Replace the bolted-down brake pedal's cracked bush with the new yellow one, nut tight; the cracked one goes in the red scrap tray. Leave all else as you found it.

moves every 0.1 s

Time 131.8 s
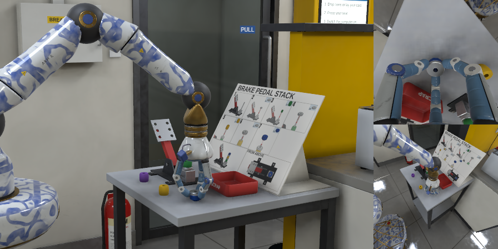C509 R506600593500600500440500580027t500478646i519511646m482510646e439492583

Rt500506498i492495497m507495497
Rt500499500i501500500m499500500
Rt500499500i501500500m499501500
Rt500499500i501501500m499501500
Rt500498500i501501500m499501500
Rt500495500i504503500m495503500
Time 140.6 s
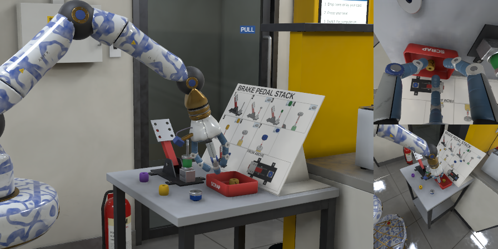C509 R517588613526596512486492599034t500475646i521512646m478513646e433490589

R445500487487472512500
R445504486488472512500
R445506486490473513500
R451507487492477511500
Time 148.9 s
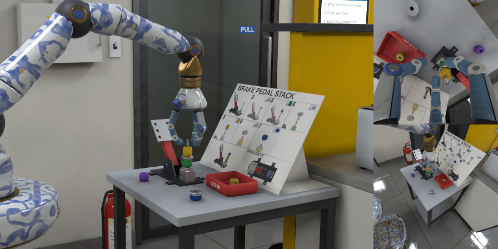C509 R503573621500600500439500580039t500473646i524514646m476514646e431488590

R505522455
R504525456
R504527459
R504528462
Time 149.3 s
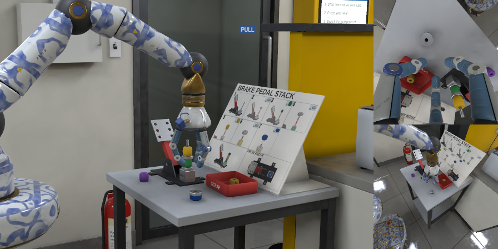C509 R505583602500600500439499579039t500473646i524514646m476514646e433487583

R504525471
R502519481
R500511491
R500504497
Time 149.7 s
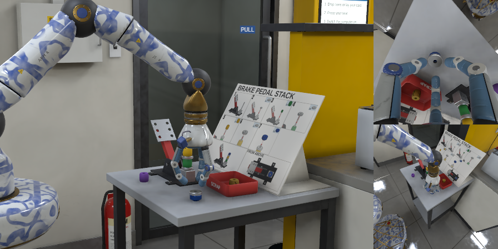C509 R506592593500600500439499579039t500473646i524514646m476514646e437488580

hold
hold
R500509500t500496500i503502500m497502500
R500518500
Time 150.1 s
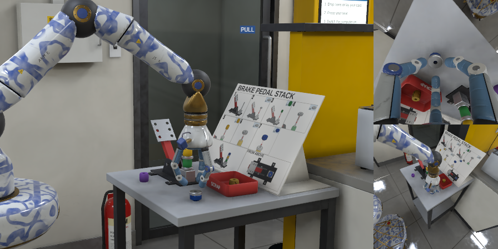C509 R506593593500600500439500580040t500472646i524514646m476514646e437489581

R500519500e505508506
R500514501
R500507501
hold
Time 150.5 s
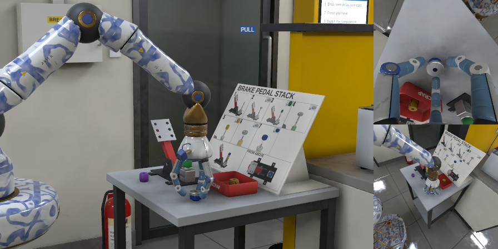C509 R506600593500600500439500579046t500469646i527515646m473516647e439491582

hold
hold
Rt500504500i497498500m504497500
hold
Rt500504500m504497500
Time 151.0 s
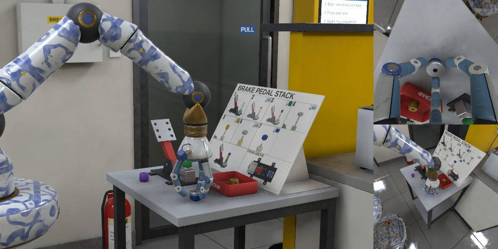C509 R506600593500600500439500580040t500472646i525514646m476514647e439491582

Rt500504500i497498500m504498500
Rt500504500i497498500m504498500
Rt500504500i497498500m504498500
Rt500504501i497498501m505498500
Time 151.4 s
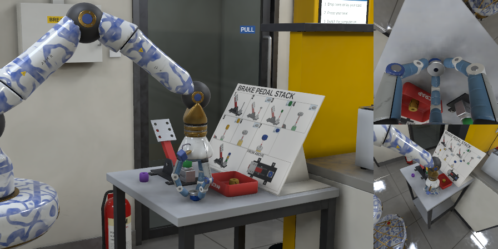C509 R506600593500600500439500580032t500477646i522512646m480512647e439491582

Rt500499501i499500501m501500500
Rt500509496i489494495m512493494
Rt500519490i477487486m524486485
Rt500526485i469482478m531481477
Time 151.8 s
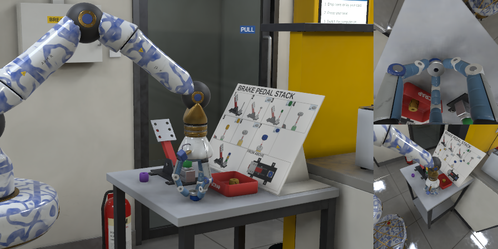C509 R506600593500600500439500580028t500479646i520511646m482511646e439491582

Rt500522488i472484482m528484481
R500494500t500517492i479487488m521487488
R500485500
R499474508
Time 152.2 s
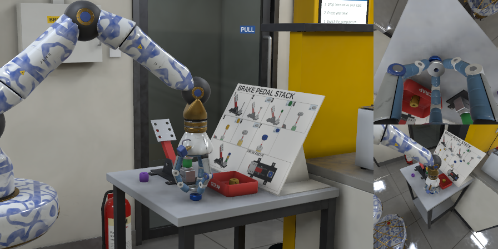C509 R506595593500600500439500580027t500479646i520512646m482510646e438490582

R498465521
R496461533
R495461540t500519490i476485485m524486485
R494464543t500522488i473484482m527484482
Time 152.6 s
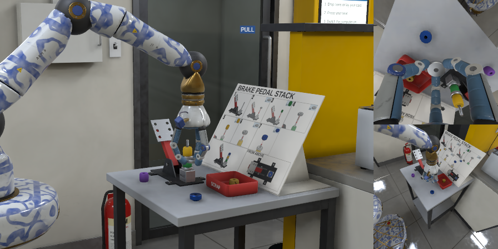C509 R504579608500600500439500580027t500479646i520512646m482510646e432486584

R494465546t500524486i471482479m530482479
R494467548t500524487i471482480
R494469549e497509520
R495475543
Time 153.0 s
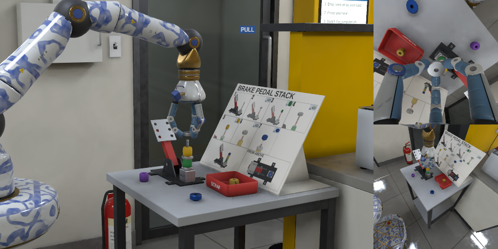C509 R502565628500600500440500580027t500479646i520512645m483510646e430488591

R496482535
R497489523
Rt500521489i473483483m526484483
R500499502t500516492i479486488m521487488
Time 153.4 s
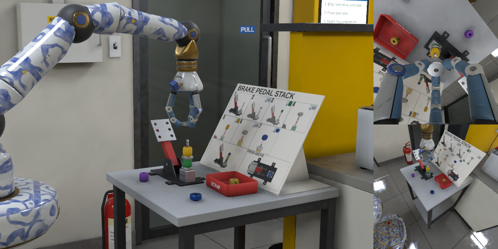C509 R501561636500600500439500580027t500479646i520511646m482510646e430492596

hold
hold
R501511500i479487488
R502521501
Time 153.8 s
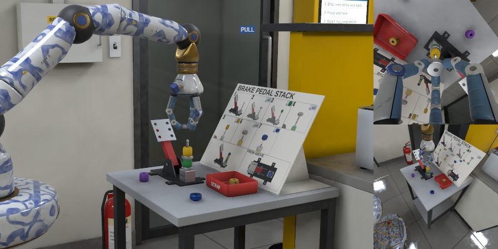C509 R501565636500600500439500580027t500478646i520511646m482510646e431492596

R502524501
R501519500
R500515499
R500510500
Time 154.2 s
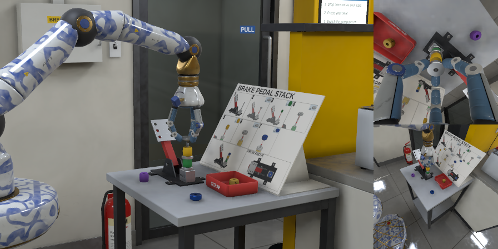C509 R502572636500600500439500580027t500478646i520511646m482510646e432494597

R499505500
hold
R500499500
hold
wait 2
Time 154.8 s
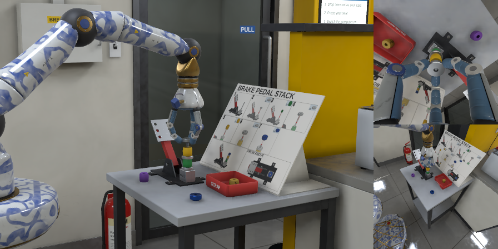C509 R501573636500600500439500580027t500478646i520511646m482510646e432494597

R500505500
R500510500m520488489
R500511500
R500508500
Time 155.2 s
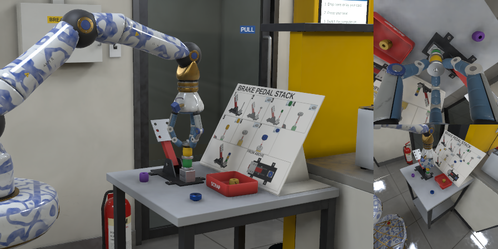C509 R502576637500600500439500580027t500478646i520511646m482510646e432495597

R500504500
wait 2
Rt500513494i484490491m515490492
Rt500505499i494496498m505497498
Rt500499500i501500500m500501500
Rt500499500i501501500m499501500
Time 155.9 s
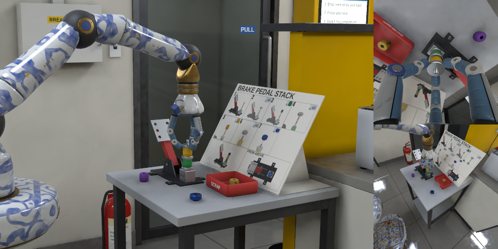C509 R502577637500600500439500580031t500476646i522512646m481511646e433495597

Rt500499500i501501500m499501500
Rt500498500i501501500m498501500
Rt500497500i502501500m497501500
hold
Rt500498500i501501500m497502500
Ri501501500m497502500
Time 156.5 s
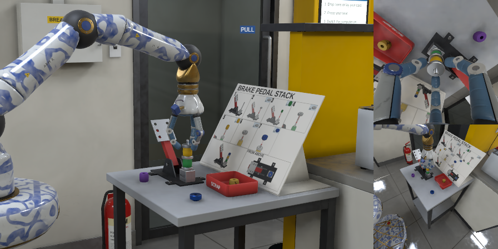C509 R502577637500600500439500580038t500473646i524513646m477513646e433495597

R500498500t500499500
R500490499t500499500
R500482498t500499500
R501480491
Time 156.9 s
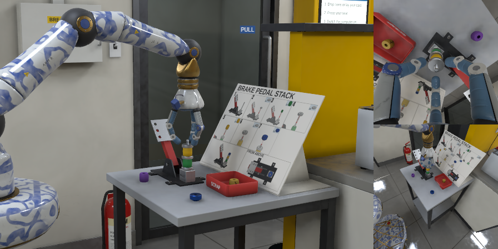C509 R502573636500600500439500580041t500472646i525514646m475514646e432494597

R502483482
R503495470
R504508461e497489486
R505518456e499491486
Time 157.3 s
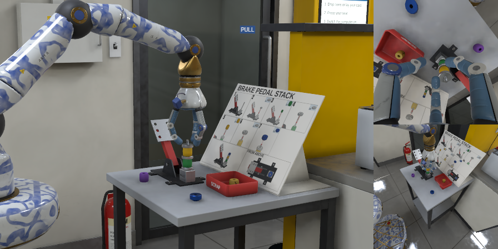C509 R503572622500600500439500580041t500471646i525514646m475514646e431489591

R505523456
R504526458
R504529459
R504530461
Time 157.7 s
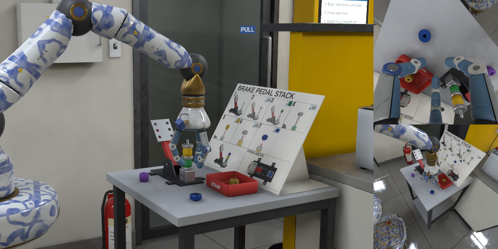C509 R505584604500600500439499580041t500471646i525514646m475514646e433487585

R504529464
R503524471
R502517480
R501509490
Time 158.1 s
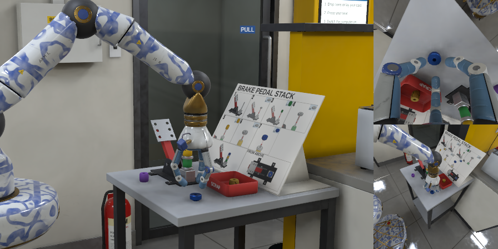C509 R506594593500600500439499579041t500471646i525514646m475514646e437489581

hold
R500500500
hold
R500502500t500499500i501501500m499501500
R500510500
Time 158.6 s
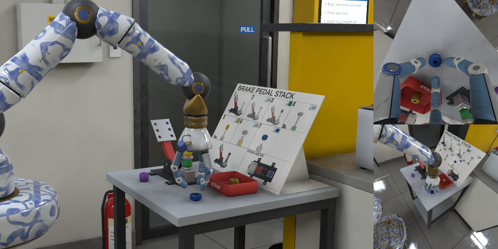C509 R506594593500600500439500580042t500471646i525514646m475514646e437489581

R500518500
R500519500
R500514500e504506505
R500507499
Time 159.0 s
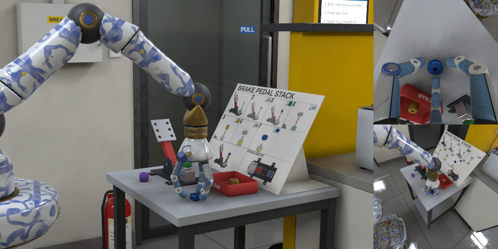C509 R506601593500600500439500580043t500471646i526515646m474515646e440492582

R500502500
hold
hold
Rt500502500i498499500m502499500
Rt500504500i496498500m504497500
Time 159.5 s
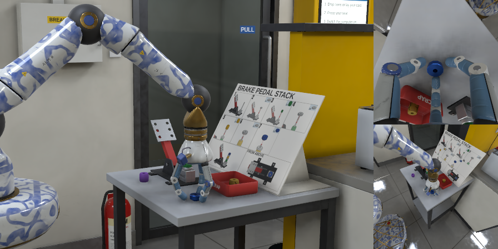C509 R506602593500600500439500579041t500472646i525514646m475515646e440492582

Rt500504500
Rt500504500i496498500m504497500
Rt500504500i496498500m504498500
Rt500504500i496498500m504498500
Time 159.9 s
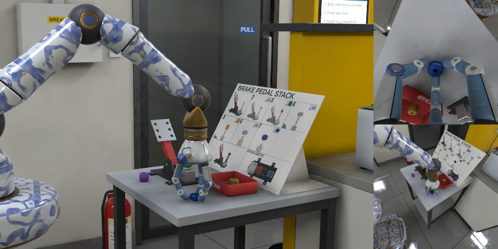C509 R506602593500600500439500579032t500476646i521512646m479512647e440492582

Rt500504500i496498500m504498500
Rt500499500i499499500m500500499
Rt500508496i490494495m511493494
Rt500517492i480488488m522487488
R500499500t500518492i479488488m522487488
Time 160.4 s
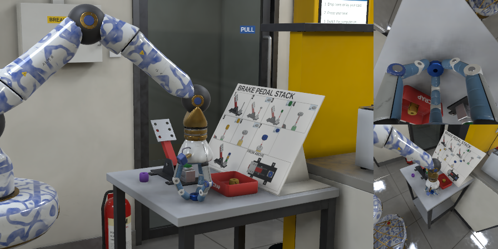C509 R506602593500600500439500579026t500478646i518510646m482510646e440492582

R500491500t500516493i481489490m519489490
R500482501500498500500
R499473509500490500500
R498467519500481500500i481489489
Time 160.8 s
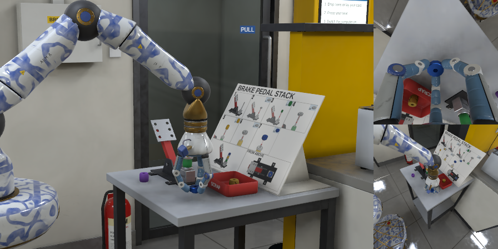C509 R506595594500600500435500576026t500479646i518510646m482510646e438489582

R496464528500473500500
R495464534500467500500
R495466537500463500500t500518491i478488487m521487487
R495467539500461500500t500520490i475486485m524486485
